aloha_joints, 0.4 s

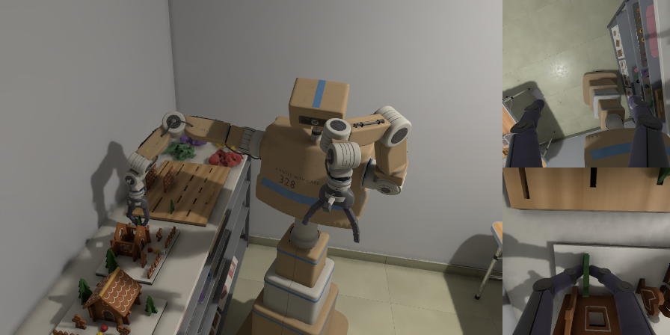R joints -54 117 13 75 -46 24 -4, 334 -620 41, 4 -1 -100, -29 96 -2, 2, tips 0 -10 145, 0 8 146. L joints 154 -2 -144 72 -71 75 -127, 399 187 401, 0 0 -100, 0 -100 0, 126, tips 0 75 146, 0 -74 147. Torso joints 540. Base. Camera 1249 365 1094, -76 -39 -51, -47 88 3
[2.695, -0.027, -2.515, 1.258, -1.246, 1.314, -2.223, 1.00, 0.000, 0.075, 0.146, 0.000, -0.074, 0.147, -0.948, 2.042, 0.220, 1.314, -0.802, 0.424, -0.078, 0.01, 0.000, -0.010, 0.145, 0.000, 0.008, 0.146, 0.540, 0.000, 0.000, 0.000]

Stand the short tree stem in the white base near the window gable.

[2.696, -0.028, -2.514, 1.259, -1.247, 1.315, -2.222, 1.00, 0.000, 0.075, 0.146, 0.000, -0.074, 0.147, -0.991, 2.080, 0.230, 1.289, -0.803, 0.448, -0.061, 0.00, 0.000, -0.001, 0.141, 0.000, -0.005, 0.140, 0.540, 0.000, 0.000, 0.000]
